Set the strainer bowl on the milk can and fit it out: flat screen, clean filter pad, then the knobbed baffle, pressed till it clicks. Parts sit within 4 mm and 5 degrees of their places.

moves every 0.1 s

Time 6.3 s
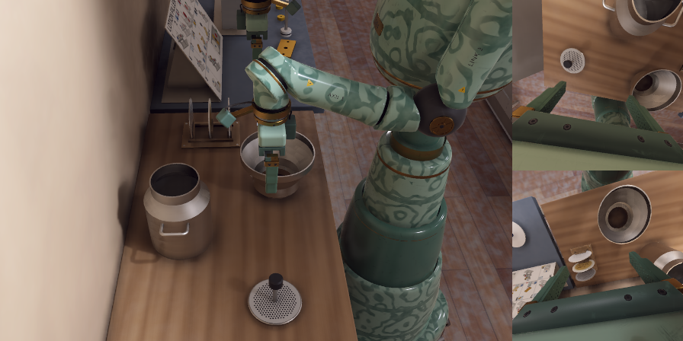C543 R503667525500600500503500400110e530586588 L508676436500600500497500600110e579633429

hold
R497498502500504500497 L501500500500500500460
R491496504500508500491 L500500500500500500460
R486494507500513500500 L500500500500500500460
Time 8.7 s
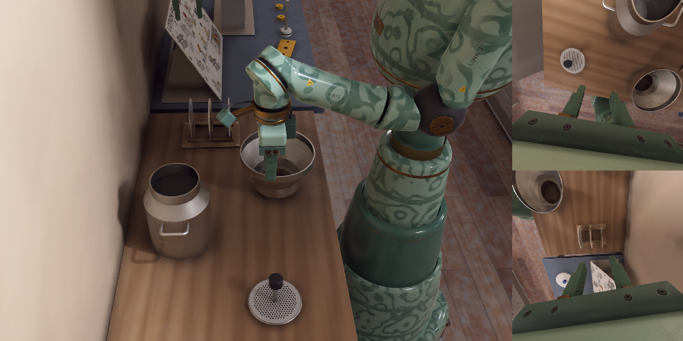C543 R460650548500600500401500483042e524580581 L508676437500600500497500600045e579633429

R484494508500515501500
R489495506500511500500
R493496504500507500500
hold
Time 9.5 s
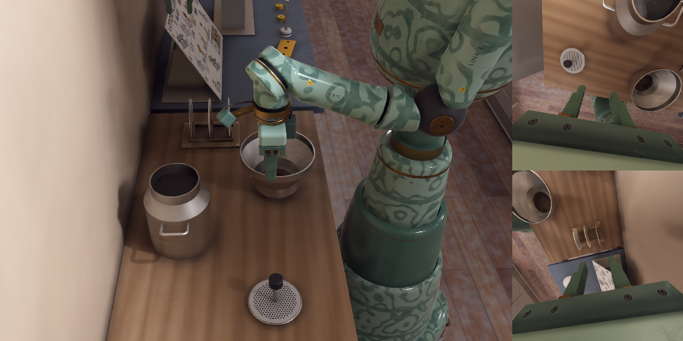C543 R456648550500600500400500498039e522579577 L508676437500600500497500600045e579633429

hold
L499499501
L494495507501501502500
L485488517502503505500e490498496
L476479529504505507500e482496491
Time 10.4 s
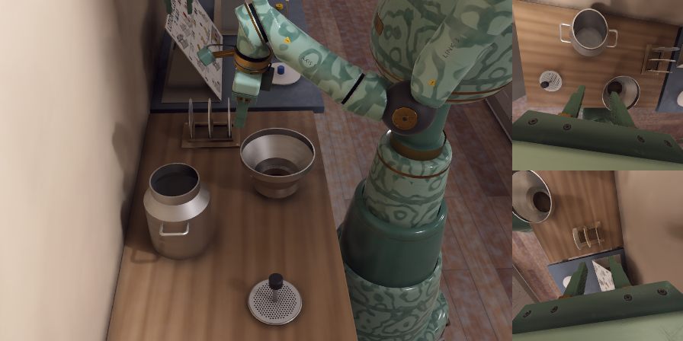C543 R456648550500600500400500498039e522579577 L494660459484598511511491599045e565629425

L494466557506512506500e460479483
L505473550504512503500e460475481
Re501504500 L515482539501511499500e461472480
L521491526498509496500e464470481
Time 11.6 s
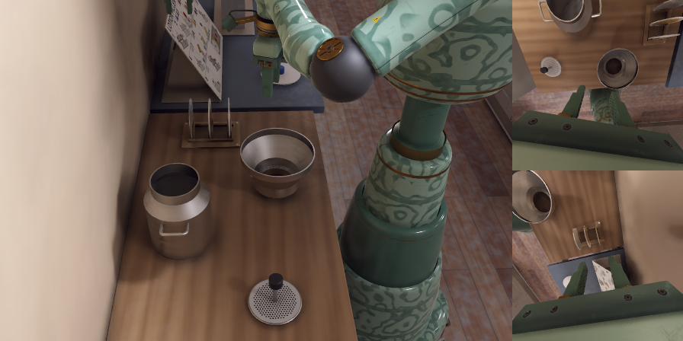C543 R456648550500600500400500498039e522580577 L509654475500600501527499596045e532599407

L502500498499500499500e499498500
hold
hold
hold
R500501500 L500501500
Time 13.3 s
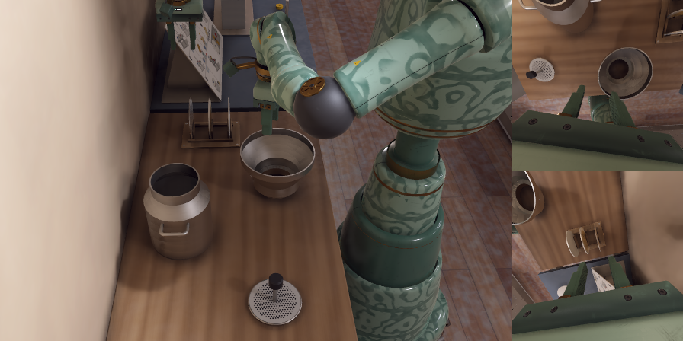C543 R456674550500600500400500498039e520599578 L509679475500600500527500596045e527615406

R500519499e498518502 L500520500e496518499
R501520499e498519503 L501520499e496519499
R501522500e498521503 L501522499e496519499
R500523500e498521503 L500523500e496519500
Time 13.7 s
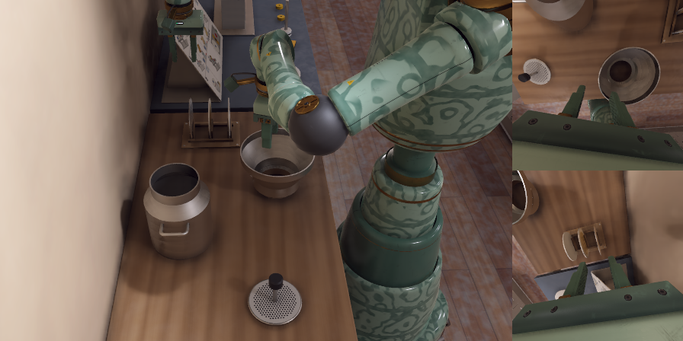C543 R456683550500600500400500498039e520607579 L509689475500600500527500596045e525623406

R500523500e498521503 L500522500e496520500
R500522500e498521503 L501521500e496520500
R501520500e498520504 L501521500e496519500
R501520500e498519504 L500521500e495518500
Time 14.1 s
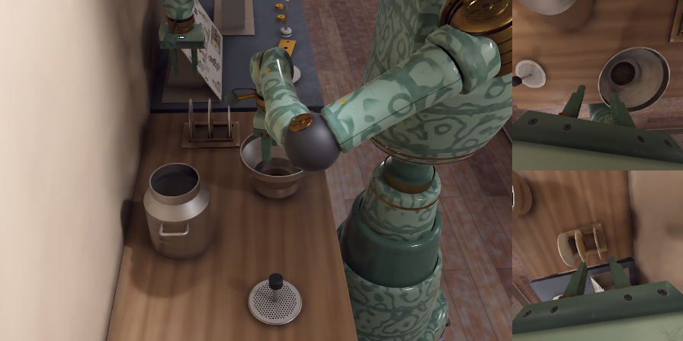C543 R456692550500600500400500498039e519616580 L509697475500600500527500596045e524631406

R500519500e498519504 L500520500e495518500
R500520500e497519504 L501520500e495518499
R500521500e497520504 L501520500e494518499
R501522500e497521504 L500522500e494518500
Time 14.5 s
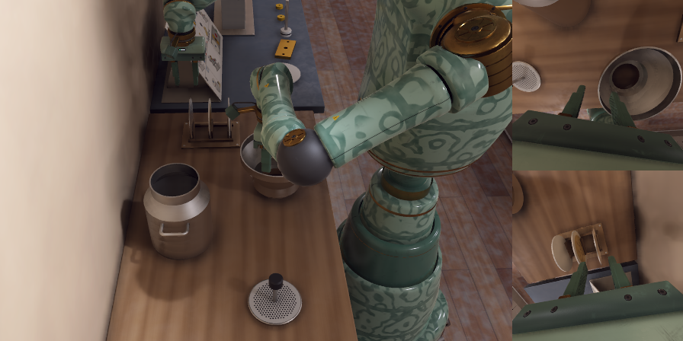C543 R456702550500600500400500498039e518624582 L509706475500600500527500596045e521639405

R501520500e497519505 L500521500e494517500
R500517500e497516505 L500517500e493515499
R500512499e497514506 L500512500e492512499
R500507500e498509505 L501508499e493505499
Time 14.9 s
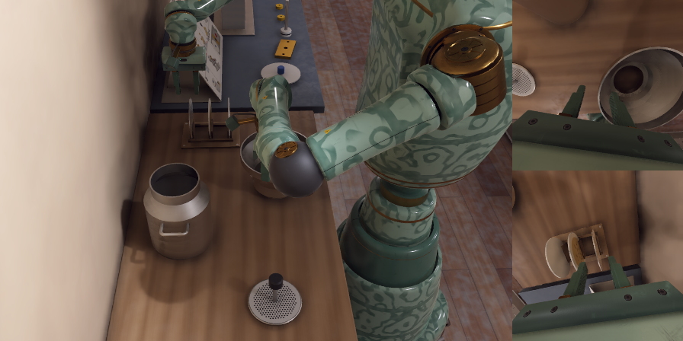C543 R456708550500600500400500498039e516632584 L509713475500600500527500596045e518645405

Re499502503 Le496499500
hold
L501500500
hold
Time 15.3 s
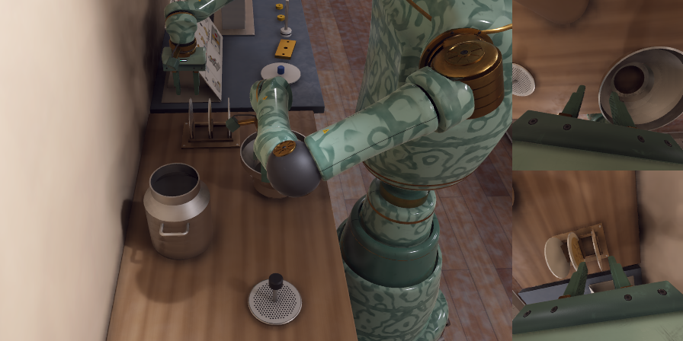C543 R456708550500600500400500498039e516632585 L509714475500600500527500596045e517645405

hold
R501500500 L499508502
L499516504
L499518504
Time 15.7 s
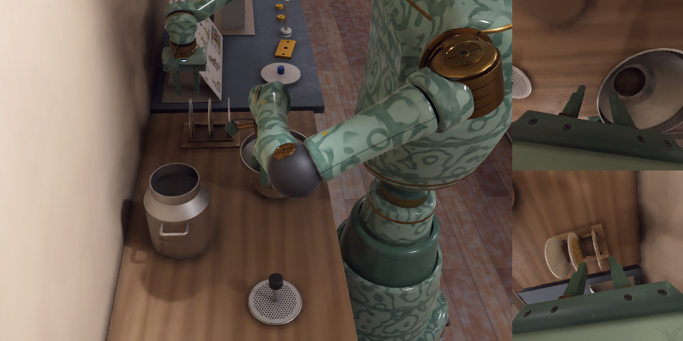C543 R456708550500600500400500498039e516632585 L509718476500600500527500596045e518647406

L499515503
L499508501
L500503500
hold
L500500500500500500460
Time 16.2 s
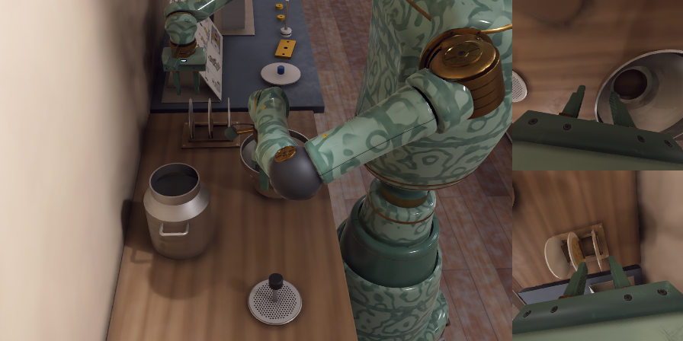C543 R456708550500600500400500498039e516632585 L509721477500600500527500596045e518650407

L500499500500500500460
L500499500500500500463
hold
L501500500
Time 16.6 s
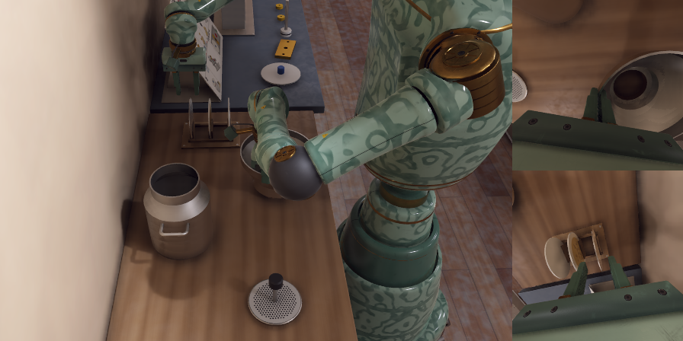C543 R456708550500600500400500498039e516632585 L508721477500600500527500596004e518650407

hold
hold
L501489500
L500476499
L496461498500499501500
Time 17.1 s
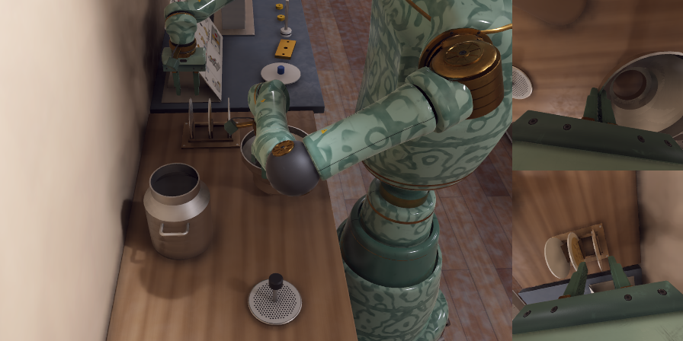C543 R456708550500600500400500498039e516632585 L508715476500600499527501596004e517647407

L493451494500497500500
L488447490499496500500
L483449487499495500500
L478452483499493500500
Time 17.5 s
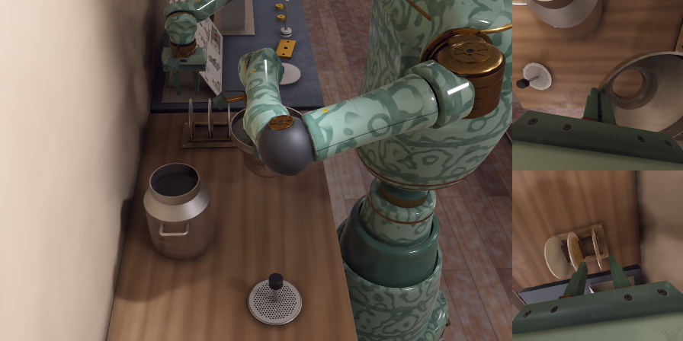C543 R456708550500600500400500498039e516632585 L503694472500600497522503598004e513632404

L475455479499493500500
L471458476498493501500e503473486
L468462475498494501500
L466466473499494501500
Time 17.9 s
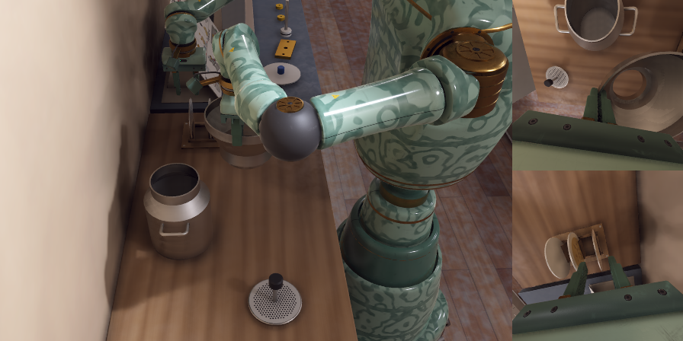C543 R456708550500600500400500498039e516632584 L490678462500600493513507599004e514619399

L464469471499493501500
L463472470498493501500
L463475469498494501500
L462478468498494501500
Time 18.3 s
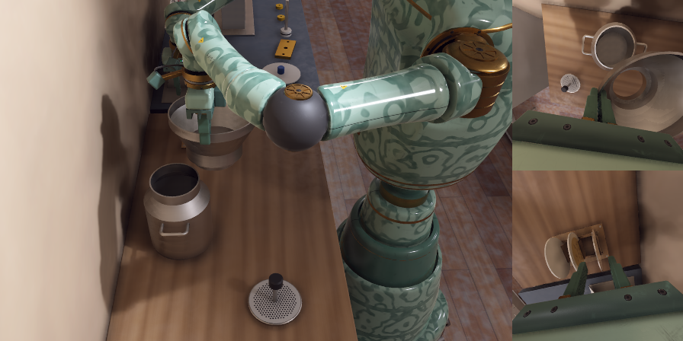C543 R456708550500600500400500498039e516632584 L474667449500599490504510599004e515612396

L462481468499494501500
L463486470499495501500
L467491474
L475495481500499501500
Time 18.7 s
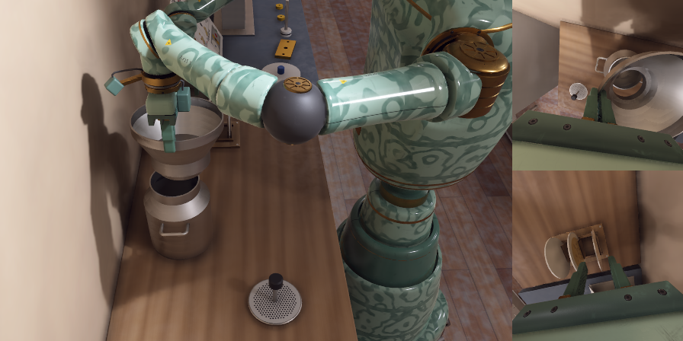C543 R456708550500600500400500498039e516632584 L459663437501599488498512599004e515610397

L484498487
L493499494
hold
L501499501
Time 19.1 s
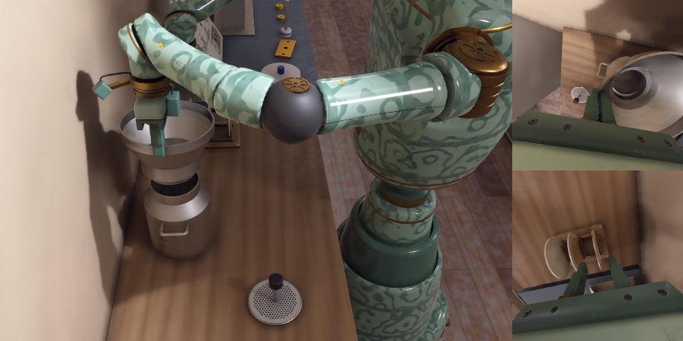C543 R456708550500600500400500498039e516632584 L456663434500599488498512599004e514611398

hold
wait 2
L501498500502500500500
hold
hold
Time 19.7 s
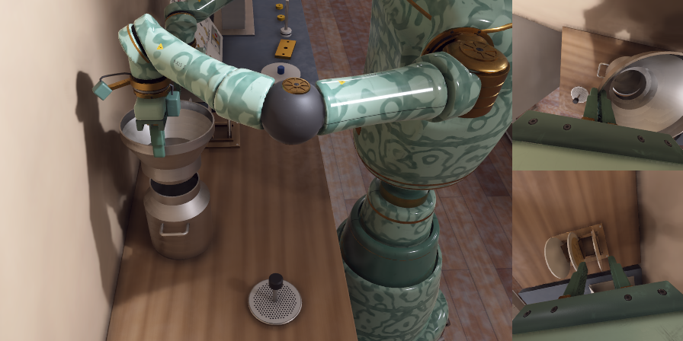C543 R456708550500600500400500498039e516632584 L456663434500599489498511599004e514611398

L501498501
hold
hold
L501506503
L501514504502500499500
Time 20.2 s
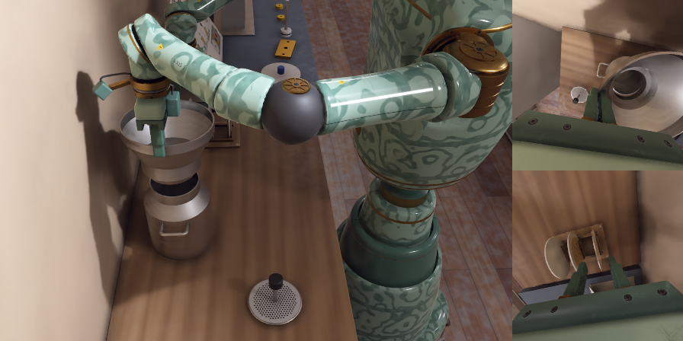C543 R456708550500600500400500498039e516632584 L456663435500599488498512599004e514611398

L501517504
L500515502
L501513501502500500500
L501512499504500500500
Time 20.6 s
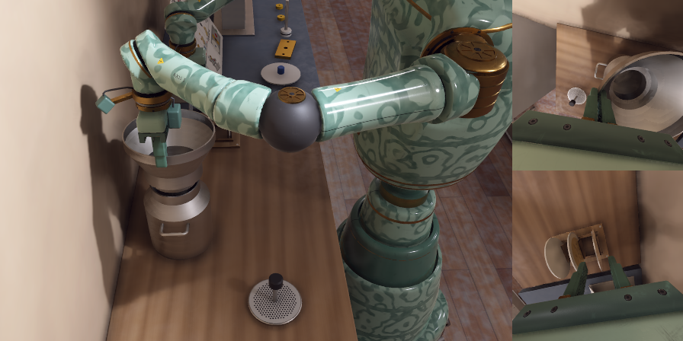C543 R456708550500600500400500498039e516632584 L456671436501599490498510599004e514616399

L501516494508500500500
L501518491511500500500
L502512493509500500500
hold
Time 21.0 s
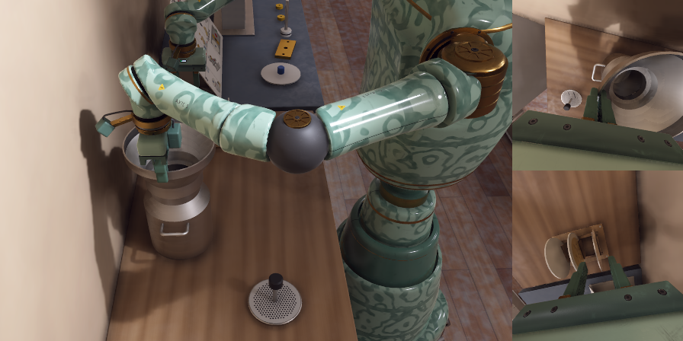C543 R456708550500600500400500498039e516632584 L456678433501600501498499600004e516621393

L501499501
hold
R501501500 L501500501500500500531
R501507501500499501500
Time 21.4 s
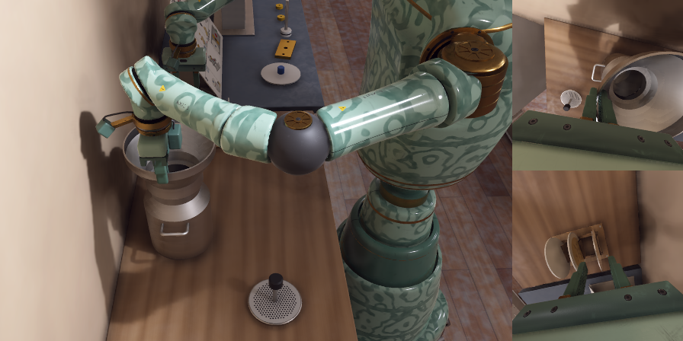C543 R456709550500600500400500498039e516632584 L456678433501600501498499600021e516621393

R501515502 L501500500
R501521503
R501523503500499500500
R501519503
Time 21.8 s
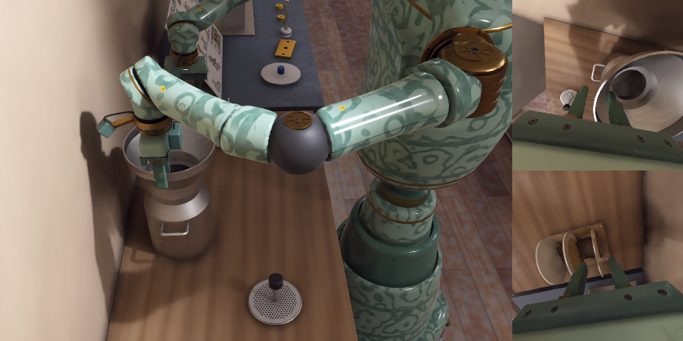C543 R456717551500600500400500497039e517636583 L456678433501600501498499600035e516622393

R501514502
hold
R501502500
hold
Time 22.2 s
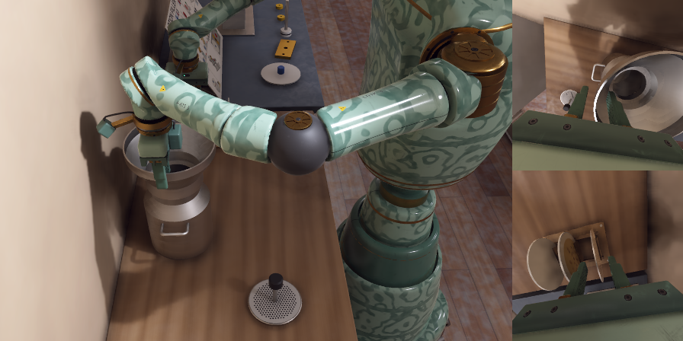C543 R456720551500600500400500496039e517638582 L456678433501600501498499600035e517622393

R501500500501500500461
R500499500
R500499500
hold
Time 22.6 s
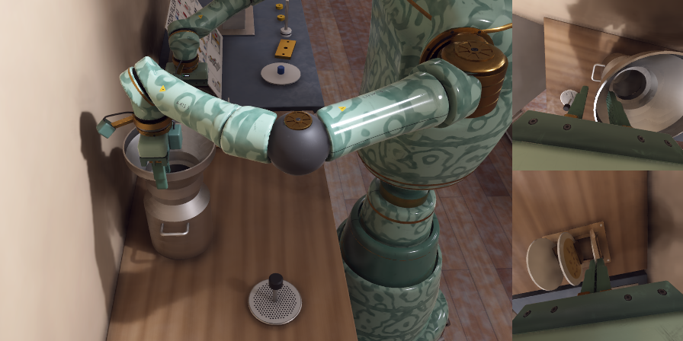C543 R456721551500600501400500496001e517638582 L456678433501600501498499600035e517622393

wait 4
R501499500
hold
hold
hold
R501487500 L503489498
R501473500 L508478496
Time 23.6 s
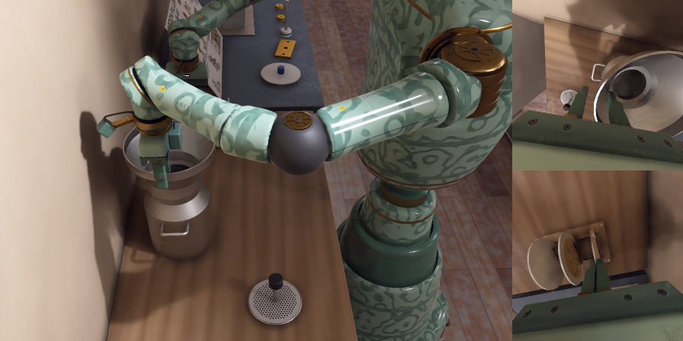C543 R456719551500600501400500496001e517637583 L457676433501600501498499600035e517621393

R501458497 L519472488
R502450492499501500500 L532476480500500500505
R502446485498505498500 L540488473
R502448480496509496500 L545500470500500499507
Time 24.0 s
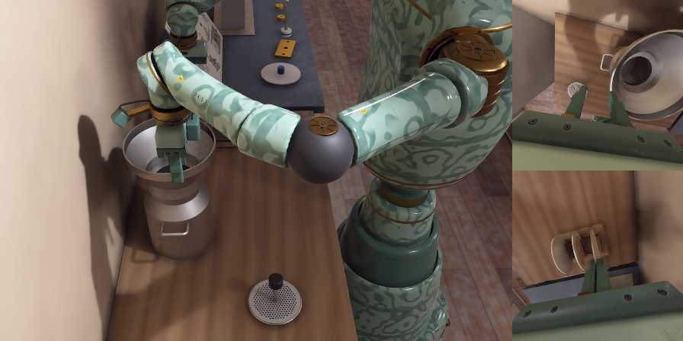C543 R457700549500600499400500499001e516627586 L468667425500600501498499600040e524616380

R502454477495513495500 L546509469
R503460477494516494500 L545513470500500499508
R503463476494518494500 L545515471
R503465475493517494500 L545516471500500499507
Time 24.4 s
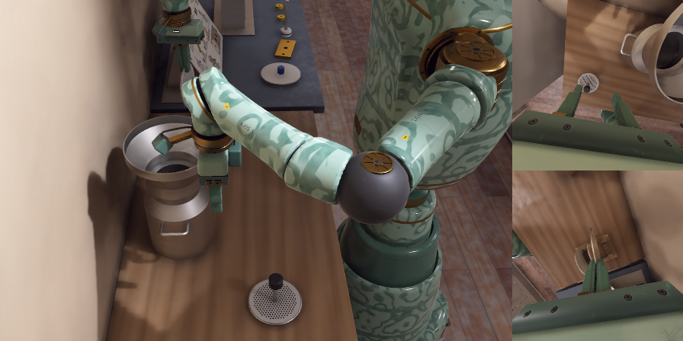C543 R457684540506599492402508517001e514620584 L484671414500600501498499600055e540618365

R502467474493517494500 L545517471
R502468474494517494500 L544517471500500500503
R502468472494517494500 L541516474
R503469471494517494500 L537515477
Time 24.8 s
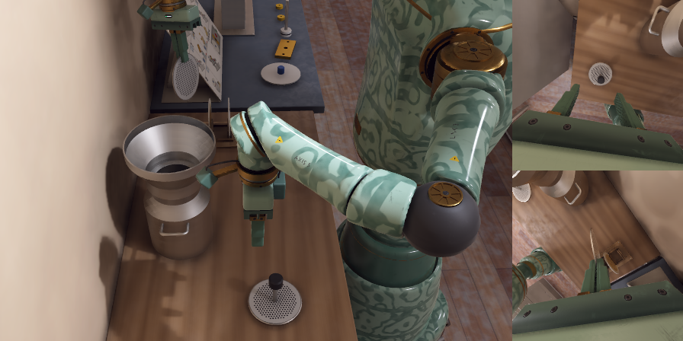C543 R458669528512597479412520543001e512616580 L504679401499600500498500600065e559620354

R502470470494517494500 L527512483
R501471469493517494500 L518508488
R501473467493517494500 L509503494
R502476466494517494500
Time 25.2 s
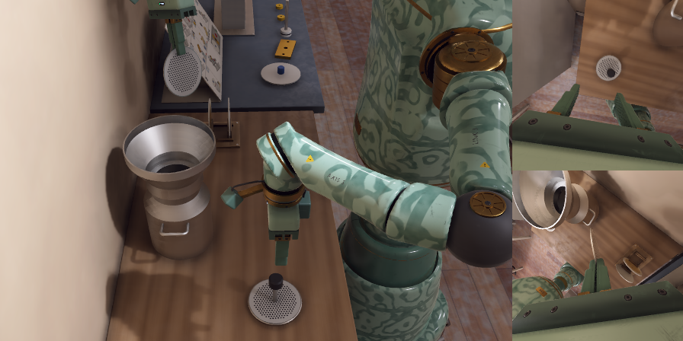C543 R459657514513594467427532561001e510613575 L512683395499600500498500600065e569620351

R502478464494517494500e495503485
R501481463494517494500
R501485462493517494500
R501488461493517494500
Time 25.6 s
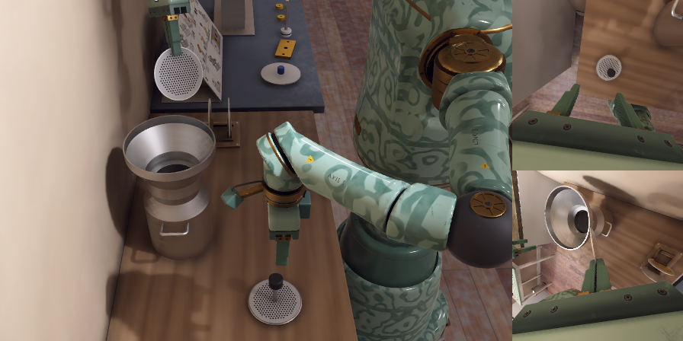C543 R459649499512589456447543573001e508614568 L512683395500600500498500600065e569620351

R501495460494517494500
R500501460494517494500
R499509461493518494500 L500500500
R499516464493518494500
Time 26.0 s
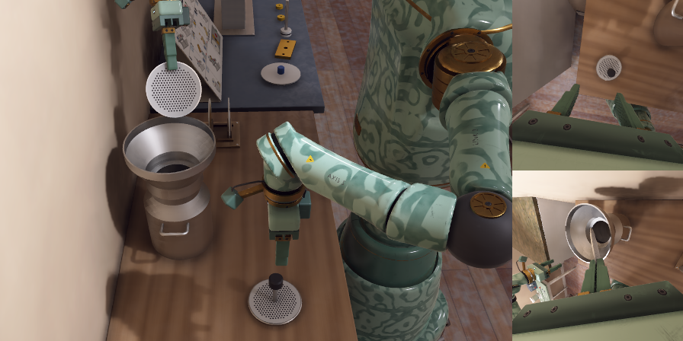C543 R459649482507584446471554579001e507619561 L512683395500600500498500600065e569620351

R499523468494517495500
R499527471494516495500
R499532475494515495500
R499535478495512496500
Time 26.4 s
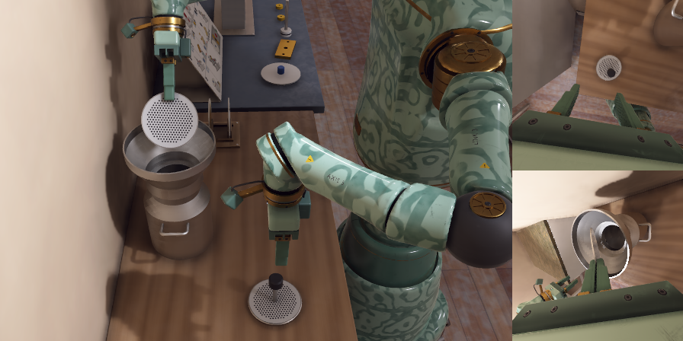C543 R458660469500579438495562578001e507630556 L512683395500600500498500600065e569620351

R499530484497508498500
R500520490499505499500
R500510496
hold
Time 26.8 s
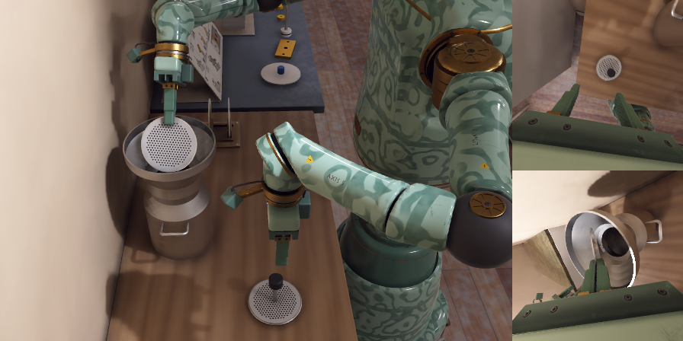C543 R458669464497577436503564577001e508636553 L512683395500600500498500600065e569620351

hold
R501499500499500500500
hold
hold
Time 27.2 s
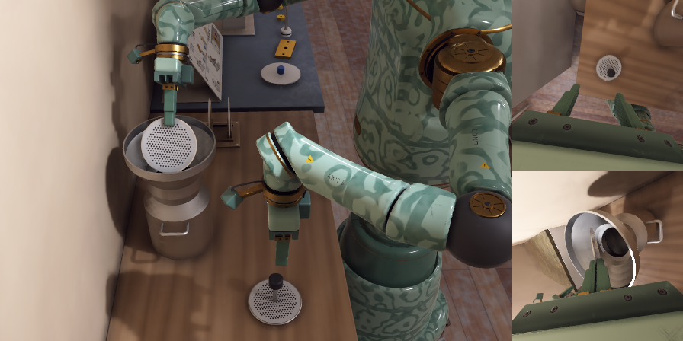C543 R458669464497576436503564576001e508637553 L512683395500600500498500600065e569620351

R502506496
R503513492
R504518489
R504519489
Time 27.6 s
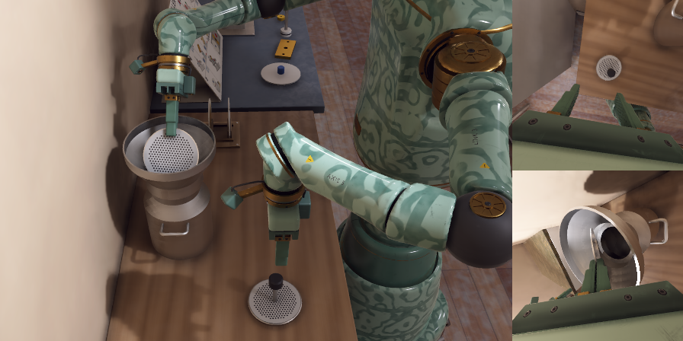C543 R459675461497576436503564576001e509639551 L512683395500600500498500600065e569620351

R502516492
R501512494500500500525
R501506498
hold
